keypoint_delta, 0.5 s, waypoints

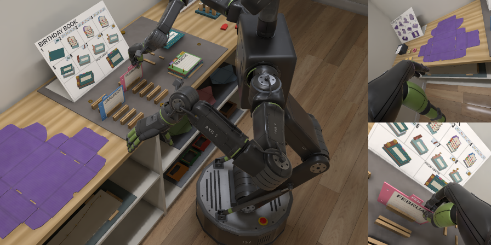R -236 1089 1394, -9 99 6, -81 -11 57, 0, tips 15 40 124, 21 53 126, 4 54 126, -13 54 122, -28 52 109. L -116 892 756, 0 100 1, 100 0 -1, 96, tips 15 12 123, 21 -106 124, 4 -106 125, -13 -107 122, -28 -104 102. Base. Camera 1990, -1 73 69, 100 2 0

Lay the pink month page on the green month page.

R506452514509501492507503489t504532483i498482491m501490495r501494497l500498500 L500500499 B500500500
